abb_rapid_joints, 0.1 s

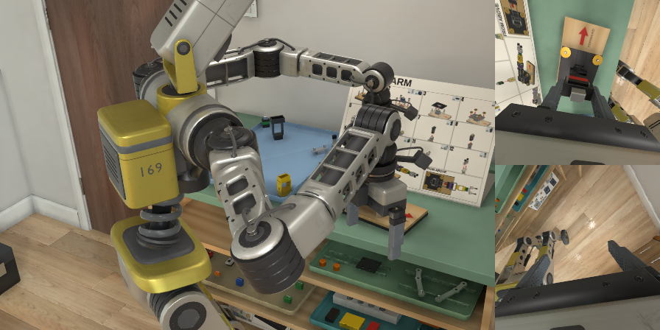R joints 97 110 -74 134 -75 108 -155, 220 -409 249, 0 0 -100, 0 -100 0, 110. L joints 92 2 -95 62 -86 87 -9, 511 -26 154, 0 0 -100, -93 -36 0, 50. Torso joints 414. Base. Camera -348 -1146 876, 37 81 -46, 89 -44 -6
T_ROB_R: MoveAbsJ [97.4,110.0,-73.8,133.5,-75.5,108.4,-154.5], vmax, fine, tool0;
T_ROB_R: g_MoveTo 110.0;
T_ROB_L: MoveAbsJ [92.0,1.8,-94.6,61.5,-86.2,86.9,-9.4], vmax, fine, tool0;
T_ROB_L: g_MoveTo 50.1;
Set_torso [414.0];
Set_base [0.0,0.0,0.0];

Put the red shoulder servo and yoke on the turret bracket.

T_ROB_L: MoveAbsJ [91.1,1.8,-95.1,61.5,-86.7,86.0,-9.3], vmax, fine, tool0;
T_ROB_L: g_MoveTo 37.5;
